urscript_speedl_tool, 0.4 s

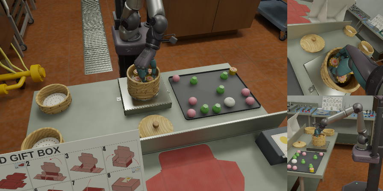R 23 650 716, 16 97 -17, -72 0 -69, 17, tips 15 24 124, 15 67 125, 7 44 68, -9 41 61, -21 40 54. Base. Camera 775, 0 72 69, 100 0 0

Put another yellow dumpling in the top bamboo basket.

speedl(in_tool([0.000, 0.000, -0.001, 0.00, 0.00, 0.00]), a=5)
rq_move(201)
set_thumb([-0.002, -0.017, 0.002])
set_index([-0.001, 0.019, 0.003])
set_middle([0.000, 0.000, 0.000])
set_ring([0.000, 0.000, 0.000])
set_little([0.000, 0.000, 0.000])
set_base([0.000, 0.000, 0.000])
